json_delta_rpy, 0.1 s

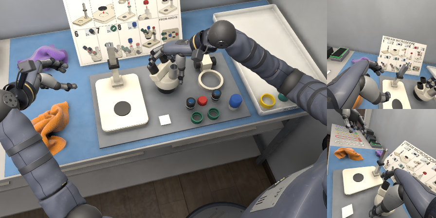R 576 -81 973, 2 30 -95, 94 33 12, 94, tips 15 -8 124, 24 101 125, 7 101 126, -10 41 66, -22 39 59. L 687 184 1047, -9 -74 -66, -99 13 0, 56, tips 15 -12 124, 24 -82 125, 7 -82 125, -10 -40 66, -21 -39 59. Base. Camera 158 287 1671, 39 -34 -86, -63 -78 2

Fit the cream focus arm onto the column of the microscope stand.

{"right": {"position": {"x": 1.3, "y": -19.6, "z": -3.6}, "rotation": {"roll": 2.4, "pitch": 0.4, "yaw": -3.2}}}
